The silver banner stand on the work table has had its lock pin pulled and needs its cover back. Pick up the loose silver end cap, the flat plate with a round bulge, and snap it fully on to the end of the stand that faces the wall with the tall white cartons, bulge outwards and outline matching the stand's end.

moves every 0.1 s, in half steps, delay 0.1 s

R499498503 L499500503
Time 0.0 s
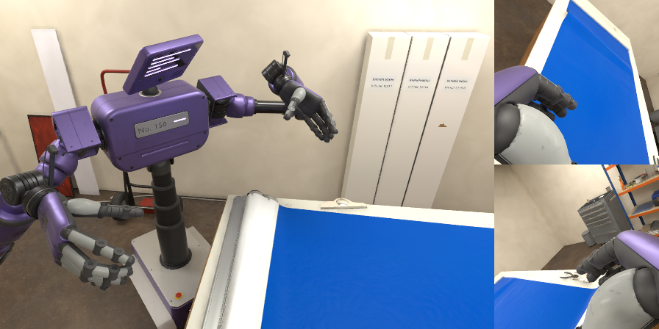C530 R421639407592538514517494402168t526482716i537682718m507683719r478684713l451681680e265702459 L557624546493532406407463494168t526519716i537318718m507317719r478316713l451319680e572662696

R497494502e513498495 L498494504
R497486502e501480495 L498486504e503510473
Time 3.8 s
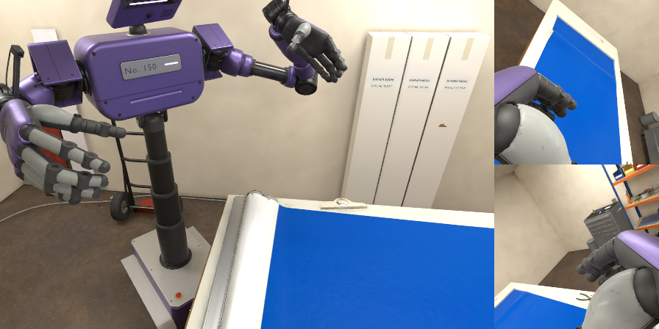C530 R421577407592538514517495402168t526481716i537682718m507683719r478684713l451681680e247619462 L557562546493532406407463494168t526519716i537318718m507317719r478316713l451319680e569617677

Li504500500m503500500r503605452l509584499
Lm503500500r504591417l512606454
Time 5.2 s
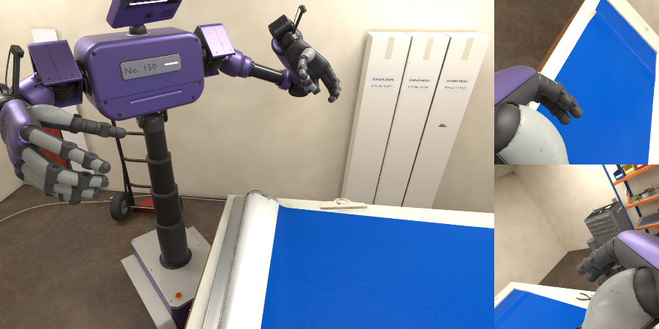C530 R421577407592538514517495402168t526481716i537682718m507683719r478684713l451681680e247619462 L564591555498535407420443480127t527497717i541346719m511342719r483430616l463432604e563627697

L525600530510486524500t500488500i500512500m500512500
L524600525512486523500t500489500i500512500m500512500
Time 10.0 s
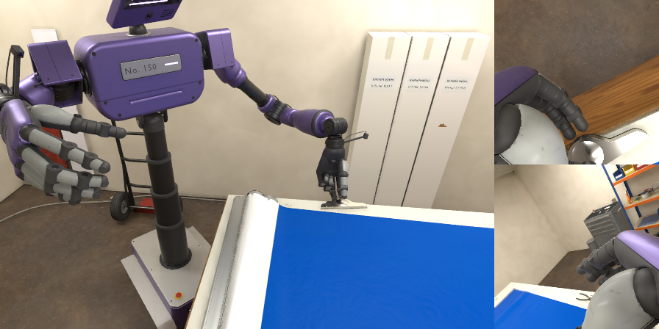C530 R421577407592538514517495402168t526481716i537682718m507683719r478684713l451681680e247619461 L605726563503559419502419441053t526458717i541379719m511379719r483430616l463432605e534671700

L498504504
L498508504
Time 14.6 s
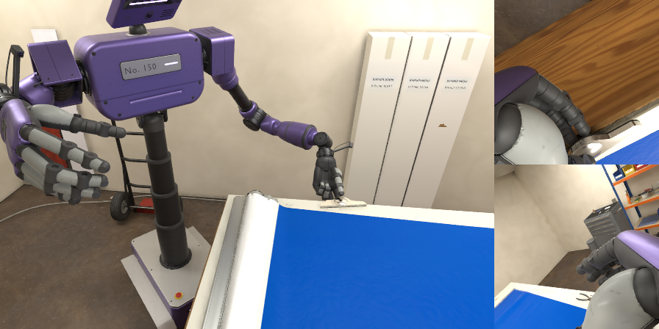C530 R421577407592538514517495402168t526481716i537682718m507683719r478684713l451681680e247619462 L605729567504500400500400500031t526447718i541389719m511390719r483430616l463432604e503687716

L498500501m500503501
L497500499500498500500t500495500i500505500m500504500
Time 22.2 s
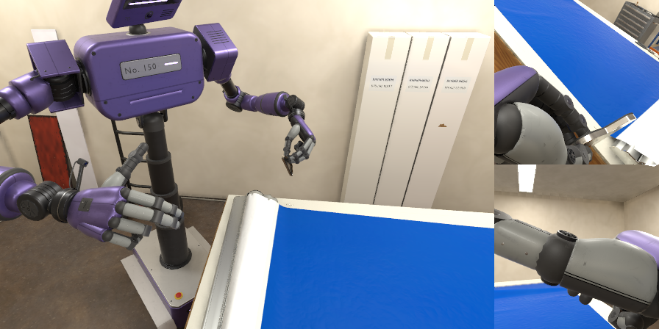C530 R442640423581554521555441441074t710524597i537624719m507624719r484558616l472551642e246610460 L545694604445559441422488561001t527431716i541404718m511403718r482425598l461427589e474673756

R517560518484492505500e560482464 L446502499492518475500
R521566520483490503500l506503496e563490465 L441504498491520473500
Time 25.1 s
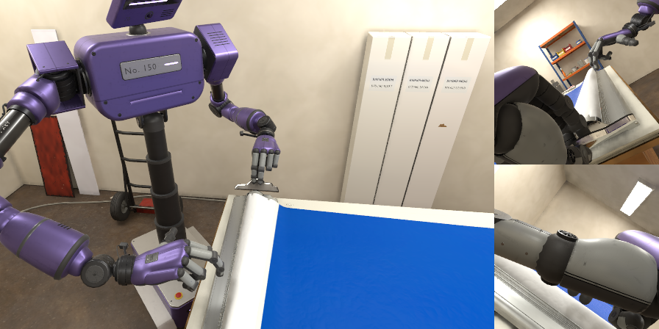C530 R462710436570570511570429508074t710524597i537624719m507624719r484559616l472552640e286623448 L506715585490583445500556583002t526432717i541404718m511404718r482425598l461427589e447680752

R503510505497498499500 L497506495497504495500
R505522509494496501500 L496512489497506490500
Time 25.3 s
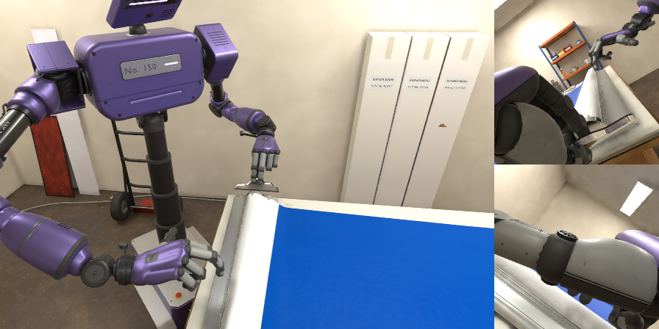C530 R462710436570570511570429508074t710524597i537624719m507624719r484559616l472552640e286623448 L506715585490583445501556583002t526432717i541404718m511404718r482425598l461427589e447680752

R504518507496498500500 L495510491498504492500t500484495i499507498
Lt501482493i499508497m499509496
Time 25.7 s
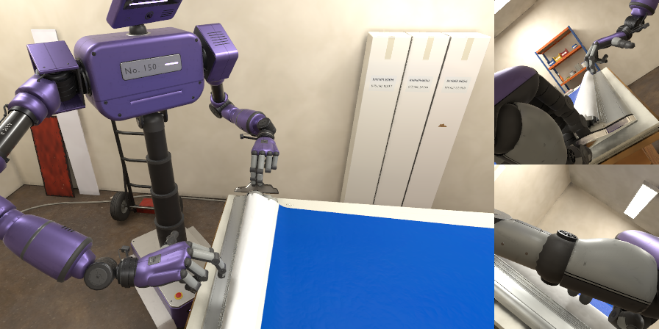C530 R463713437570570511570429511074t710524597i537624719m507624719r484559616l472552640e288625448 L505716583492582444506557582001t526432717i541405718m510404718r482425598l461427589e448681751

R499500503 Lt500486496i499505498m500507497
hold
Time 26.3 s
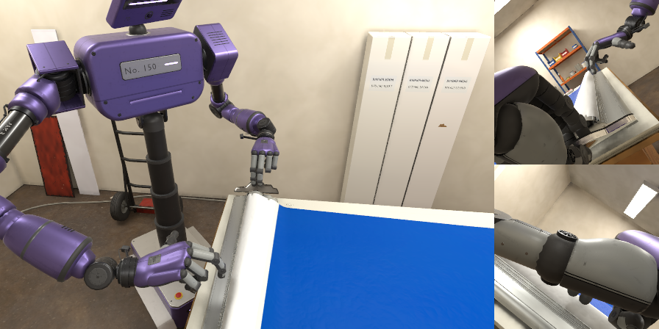C530 R463714437570571510570429511074t710524597i537624719m507624719r484559616l472552640e288625448 L505717583492582444505557582002t526432717i541404718m511404718r482425598l461427589e448681750

hold
hold
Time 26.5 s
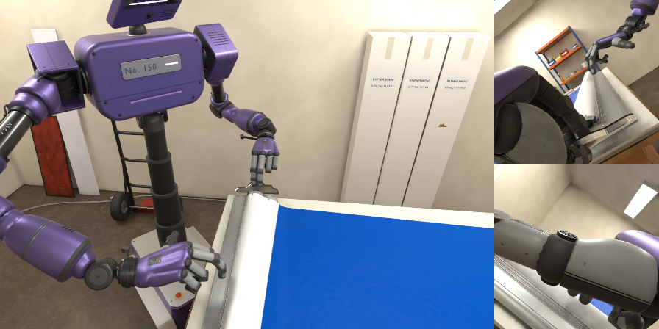C530 R463714437570571510570429511074t710524597i537624719m507624719r484559616l472552640e288625448 L505717583492582444506557582002t526432717i541404718m511404718r482425598l461427589e448681750

L498504497
L498510489
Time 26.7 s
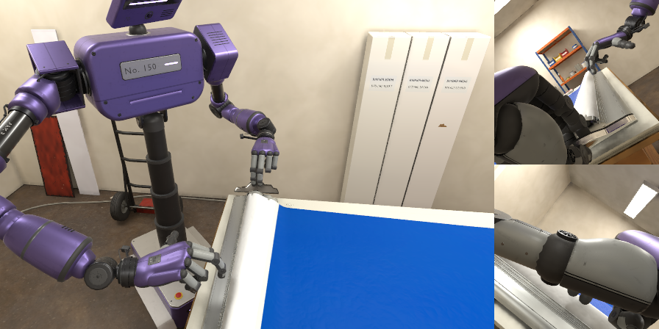C530 R463714437570571510570429511074t710524597i537624719m507624719r484559616l472552640e288625448 L505717583492582444506557582002t526432717i541404718m511404718r482425598l461427589e448681750

L496514486500502500500
L497512488502502499500t501484495i499507498
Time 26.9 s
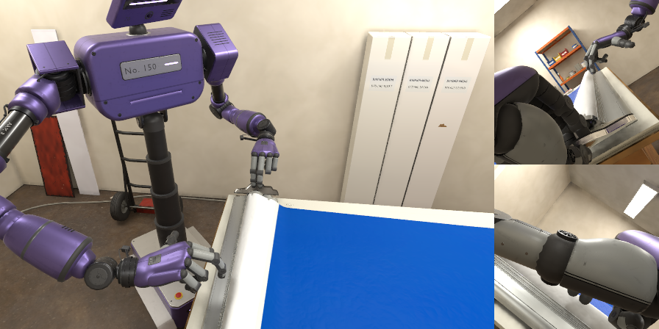C530 R463714437570571510570429511074t710524597i537624719m507624719r484559616l472552640e288625448 L505718581492582444506557582002t526432717i541404718m511404718r482425598l461427589e448682749

L496512489t501482494i499508497m499509496
L496510489500502500500t502479492i498509496m499510495
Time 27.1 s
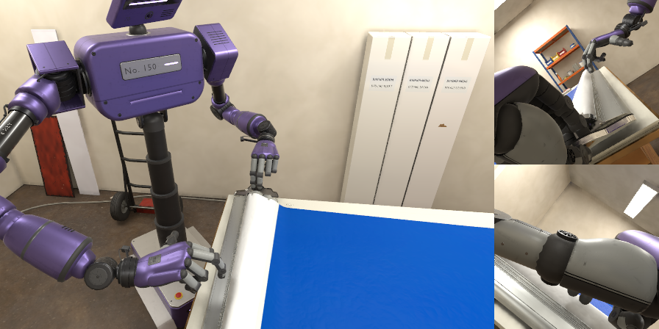C530 R463714437570571510570429511074t710524597i537624719m507624719r484559616l472552640e288625448 L505720580491583445506556583002t526432717i541404719m511404718r482425598l461427589e450683748

L498508492t502478492i498510496m499511495
L500504496t502477492i498511497m499512495
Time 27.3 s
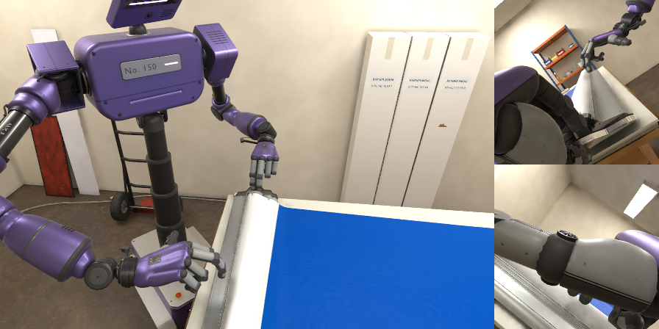C530 R463714437570571510570429511074t710524597i537624719m507624719r484559616l472552640e288625448 L505721578491583445507556583001t526431717i541404718m510404718r482425598l461427589e451684747

hold
L497500502t501483494i499508497m500509496
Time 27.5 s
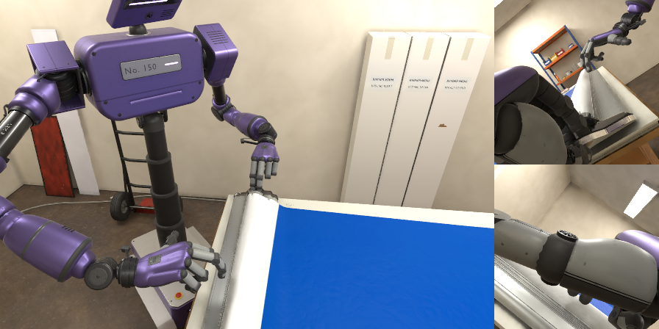C530 R463714437570571510570429511074t710524597i537624719m507624719r484559616l472552640e288625448 L505722577491583445507556583001t526432717i541405719m510404718r482425598l461427589e451684746

Lt501485495i499506498m500507497
hold
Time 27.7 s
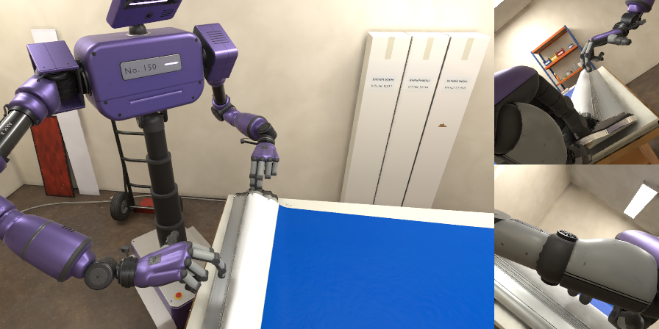C530 R463714437570571510570429511074t710524597i537624719m507624719r484559616l472552640e288625448 L505722577491583445507556583001t526432717i541405719m511404718r482425598l461427589e451684746

Lt500499500i500494501m501494500l502499500
Lt499500500i499494501
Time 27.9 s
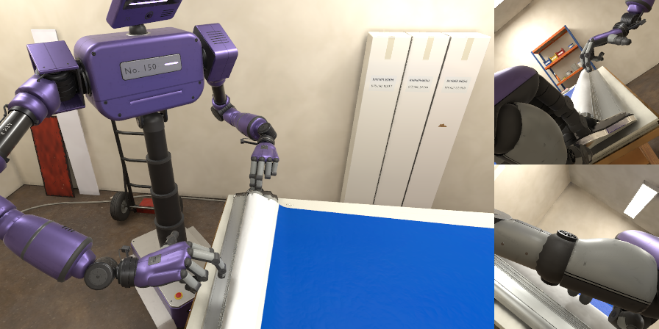C530 R463714437570571510570429511074t710524597i537624719m507624719r484559616l472552640e288625448 L505722577491583445507556583002t526432717i541404719m511404718r482425598l461427589e451684746

Li499494500m502494499
Li499494500m502494499
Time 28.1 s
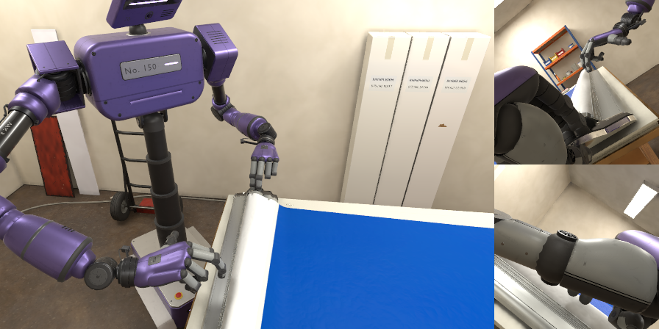C530 R463714437570571510570429511074t710524597i537624719m507624719r484559616l472552640e288625448 L505722577491583445507556583007t525432717i541399720m512399718r482425598l462426589e451684746

Lt501500500i501495500m501494499
Li502495500m500493500
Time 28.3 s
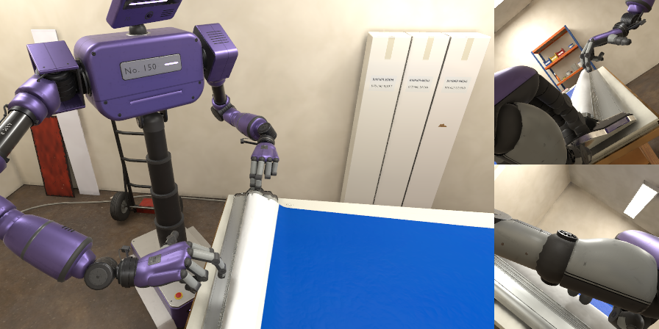C530 R463714437570571510570429511074t710524597i537624719m507624719r484559616l472552640e288625448 L505722577491583445507556583010t525432717i540396719m513395717r482425598l462426589e451684746

Li503495500m499495501
Li502495500
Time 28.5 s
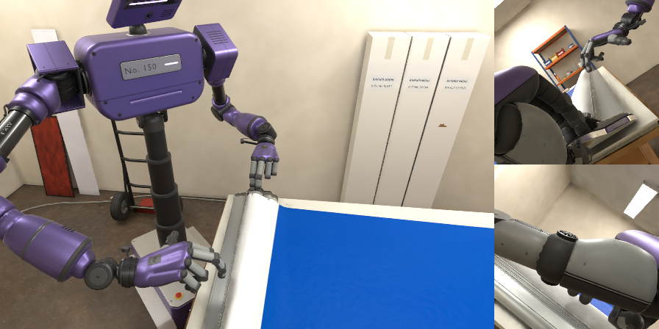C530 R463714437570571510570429511074t710524597i537624719m507624719r484559616l472552640e288625448 L505722577491583445507556582014t526432717i542393719m513391717r482425598l462426589e451684746

hold
Li500499499
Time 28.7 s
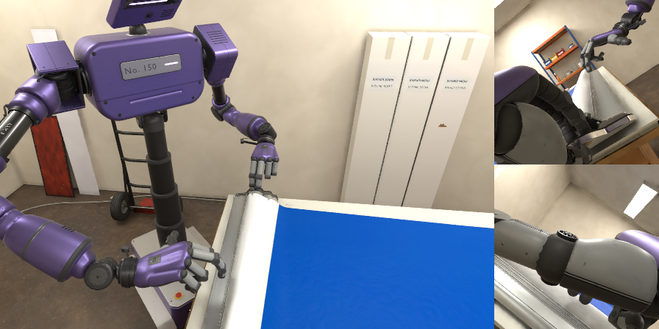C530 R463714437570571510570429511074t710524597i537624719m507624719r484559616l472552640e288625448 L505722577491583445507556583016t526432717i543390719m512389718r482425598l462426589e451684746

hold
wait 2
L499500505485500502500e491516477
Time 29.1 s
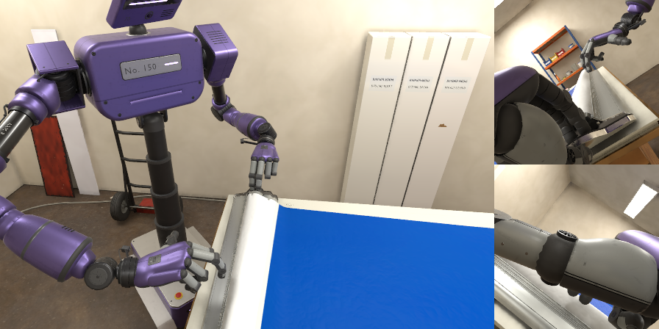C530 R463714437570571510570429511074t710524597i537624719m507624719r484559616l472552640e288625448 L505722577491583445507556583017t526432717i543389718m512389718r482425598l462426589e451684746

L499502510470500504500
L498506513464500505500
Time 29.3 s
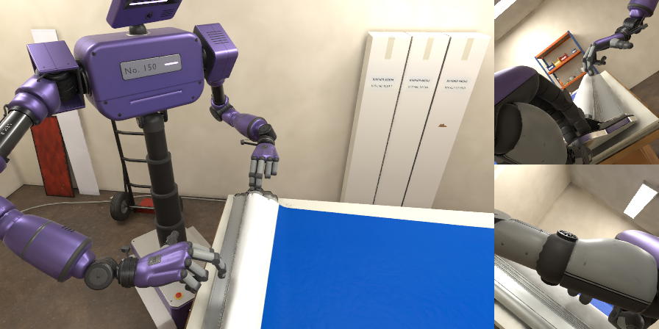C530 R463714437570571510570429511074t710524597i537624719m507624719r484559616l472552640e288625448 L504721578490579439507562578017t526432717i543389718m512389718r482425598l462426589e449685746

L501506509464500505500
L500506504468500505500
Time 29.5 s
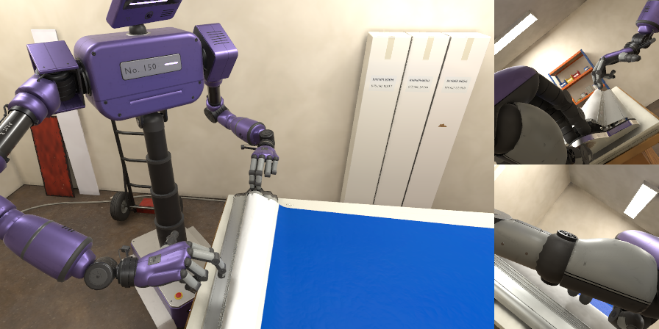C530 R463714437570571510570429511074t710524597i537624719m507624719r484559616l472552640e289625448 L504721578490569428506573568017t526432717i543389718m512389718r482425598l462426589e440686743

L499504503475500505500e500526456
L498504501489502504500
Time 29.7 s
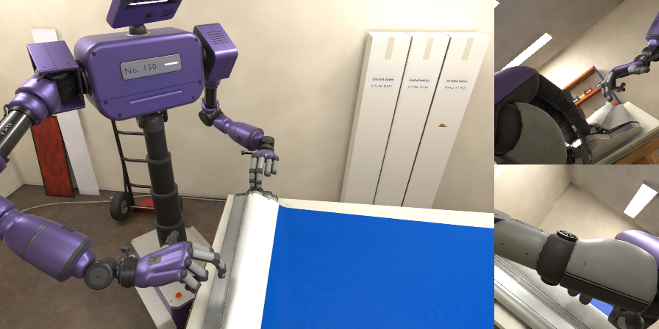C530 R463714437570571510570429511074t710524597i537624719m507624719r484559616l472552640e288625448 L505721578490559420505581558017t526432717i543389718m512389718r482425598l462426589e432689737

L498502501499502503500
hold
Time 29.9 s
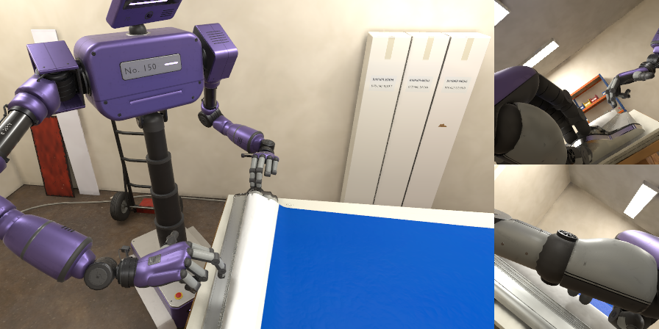C530 R463714437570571510570429511074t710524597i537624719m507624719r484559616l472552640e288625448 L505721578488555417504583555017t526432717i543389718m512389718r482425598l462426589e431690735

hold
hold
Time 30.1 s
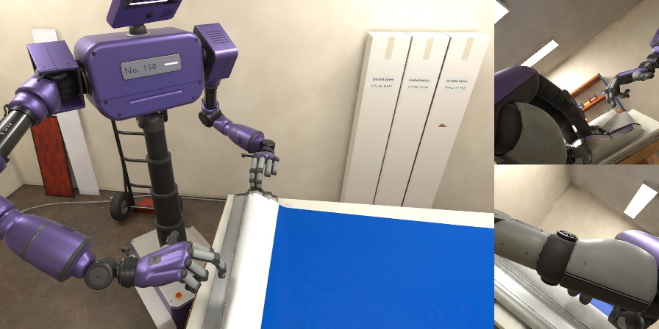C530 R463714437570571510570429511074t710524597i537624719m507624719r484559616l472552640e288625448 L505721578488556418504583556017t526432717i543389718m512389718r482425598l462426589e432690735

L499500503500500500500
Li498492501m498493500
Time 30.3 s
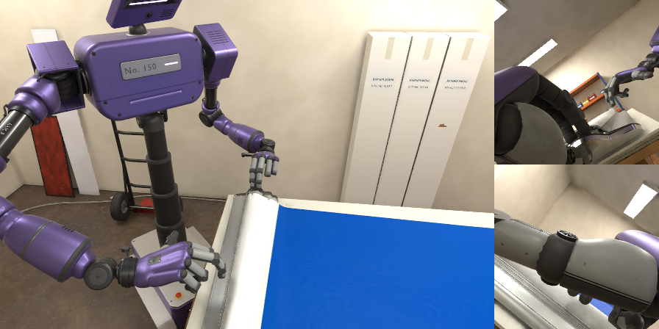C530 R463714437570571510570429511074t710524597i537624719m507624719r484559616l472552640e288625448 L504721578488556418504583556017t526432717i543389718m512389718r482425598l462426589e433690736

Li498491501
Li498491501m497492501
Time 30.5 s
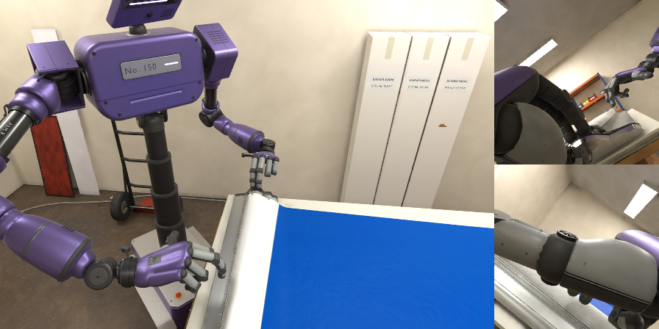C530 R463714437570571510570429511074t710524597i537624719m507624719r484559616l472552640e288625448 L505721578488556418504583556021t526432717i542385719m511385718r482425598l462426589e433690736

Li497491501m497491501
Li497491500m497491501
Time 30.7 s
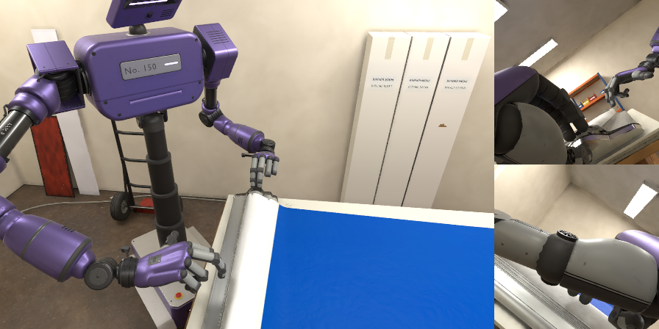C530 R463714437570571510570429511074t710524597i537624719m507624719r484559616l472552640e288625448 L505721578488556418504583556026t526432717i541379720m509381718r482425598l462426589e433690736

Li497491500m498492501
Li498492500m499491501
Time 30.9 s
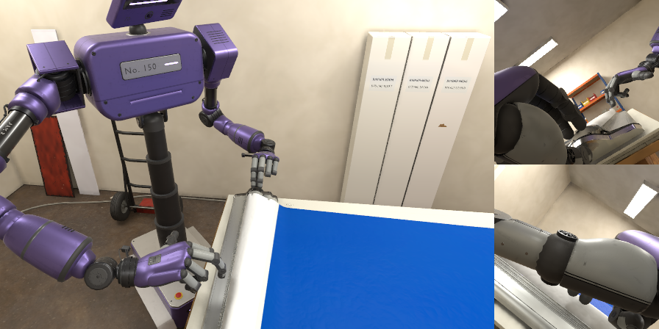C530 R463714437570571510570429511074t710524597i537624719m507624719r484559616l472552640e288625448 L505721578488556418504583556033t526432717i538373720m507374719r482425598l462426589e433690736

Li499491500m500491500
Li499491500m500492500
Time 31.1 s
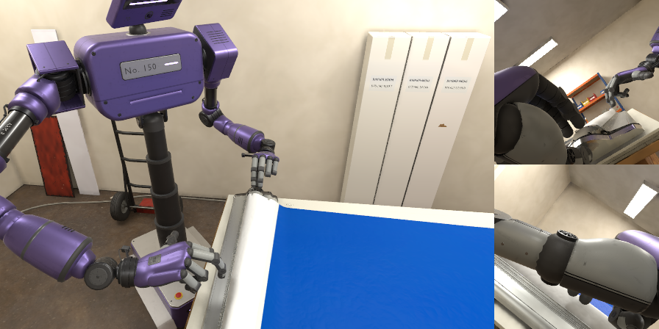C530 R463714437570571510570429511074t710524597i537624719m507624719r484559616l472552640e288625448 L505721578488556418504583556038t526432717i537368720m507369720r482425598l462426589e433690736

Li500491500m500492500
Li500494500m500492500
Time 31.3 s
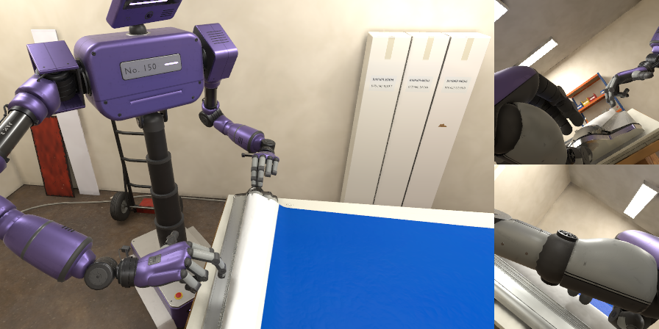C530 R463714437570571510570429511074t710524597i537624719m507624719r484559616l472552640e288625448 L505721578488556418504583556044t526432717i537362720m507363719r482425598l462426589e433690736

hold
hold
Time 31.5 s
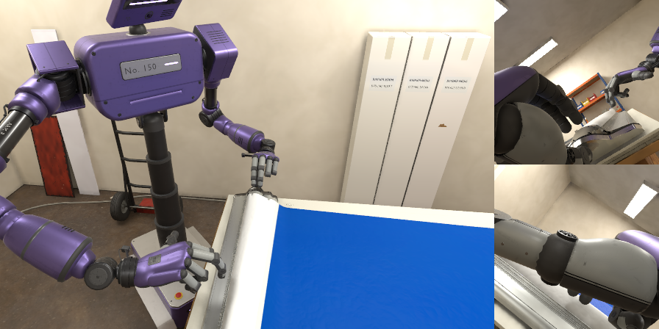C530 R463714437570571510570429511074t710524597i537624719m507624719r484559616l472552640e288625448 L505721578488556418504583556048t526432717i537358720m507358719r482425598l462426589e433690736

R497516502 L499494498e531506498
R495534503 L497492495e540502504
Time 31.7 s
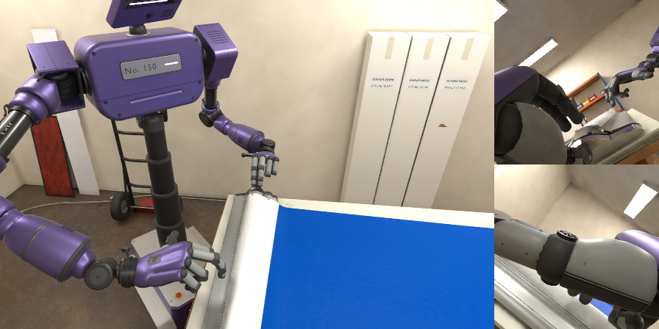C530 R463714437570571510570429511074t710524597i537624719m507624719r484559616l472552640e288625448 L505721578488556418504583556049t526432717i537357720m507357719r482425598l462426589e433690736

R494544506 L498490492e537506499
R494540506 L497490490e528510488
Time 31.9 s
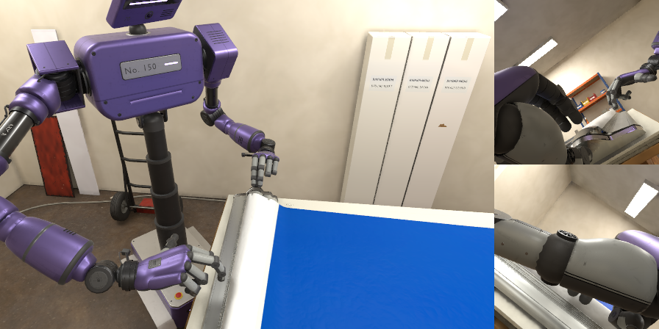C530 R462719437570571511570429511074t710524597i537624719m507624719r484559616l472552640e290626449 L504720577488556418504582556049t526432717i537357720m507357719r482425598l462426589e435689737

R494530506 L497490490e525514483
R495518503 L497492490e524514481
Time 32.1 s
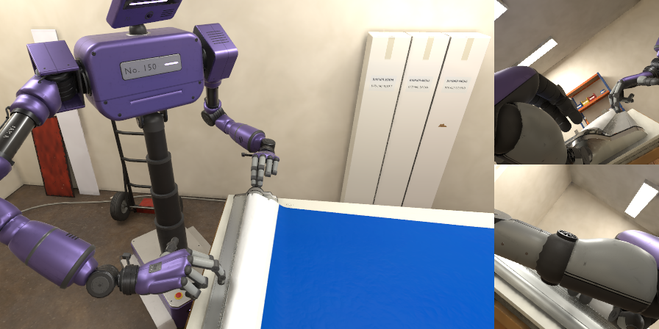C530 R462723437570570511570429511074t710524597i537624719m507624719r484559616l472552640e291629450 L504719576488556418504582556049t526432717i537357720m507357719r482425598l462426589e436689738

R496516505 L498494489e523514480
R495516503 L498496489e523514480
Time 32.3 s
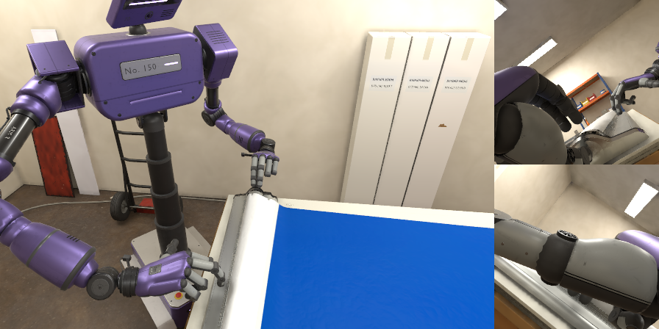C530 R462725438570570511569429511074t710524597i537624719m507624719r484559616l472552640e291631450 L504718574488556418504582556049t526432717i537357720m507357719r482425598l462426589e437689737

R495518503 L498498492
R494518501 L497500495
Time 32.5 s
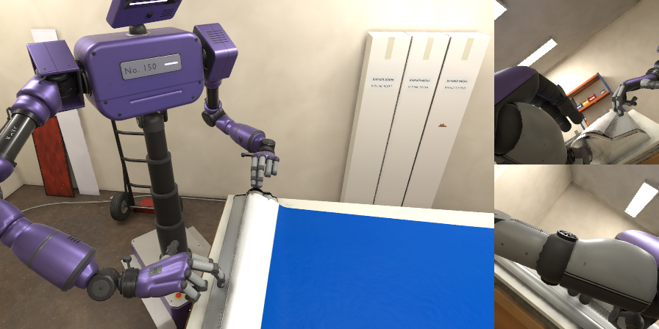C530 R461727438570570510570429511074t710524597i537624719m507625719r484559616l472552640e292632451 L504718573488556418504582556049t526432717i537357720m507356719r482425598l462426589e437690737

R493522504m499498500 L498498497
R496526505m499495500 L498500497
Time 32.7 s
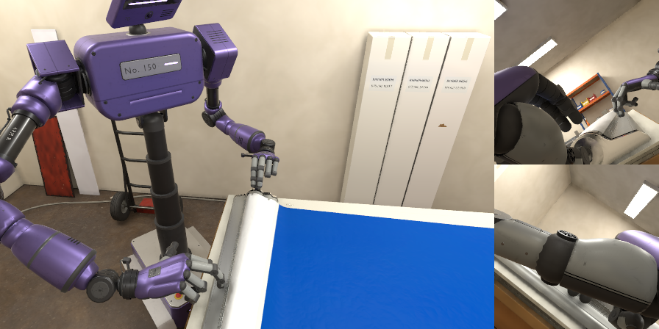C530 R461727437571570510569428511075t710524597i537624719m507627719r484559616l472552640e292633451 L504718572488556418504583556049t526432717i537357720m507356719r482425598l462426589e437690736

R498524504m499490500
Rm499488500
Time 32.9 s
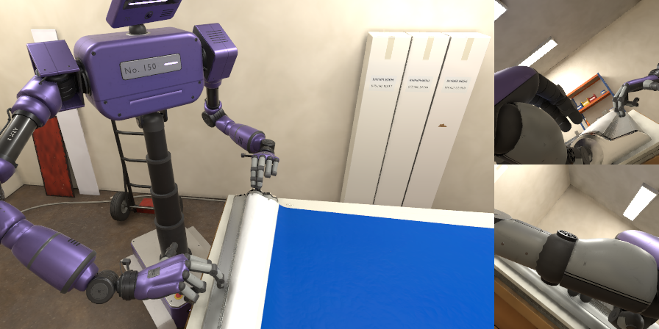C530 R461728438572569510568427511076t710524597i537624719m507629719r484559616l472552640e291634452 L504718572488556418504583556049t526432717i537357720m507356719r482425598l462426589e437690736

Ri500499500
Rm500486499
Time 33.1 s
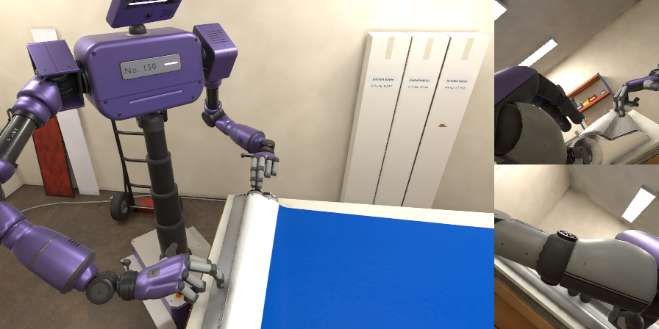C530 R461728438573568509567427512076t710524597i537624719m506628720r484559616l472552640e291635452 L504718572488556418504583556049t526432717i537357720m507356719r482425598l462426589e437690736

R499524503m501485498
R498534501501500502500m502483496
R497544502500500496500m502482494
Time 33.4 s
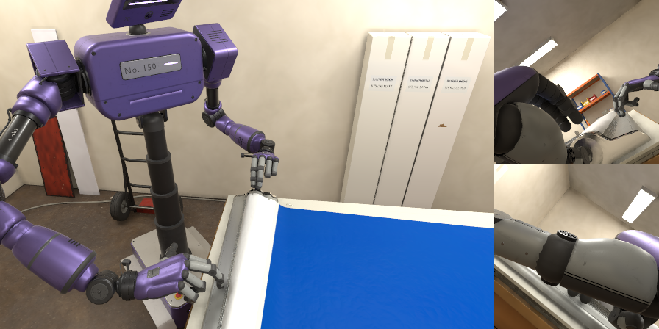C530 R461728438573568509567426512075t710524597i537623719m506627721r484559616l472552640e291635452 L504718572488556418504583556049t526432717i537357720m507356719r482425598l462426589e437690736

R496550505499500494500m501481494
R497552506501502497500m500481494
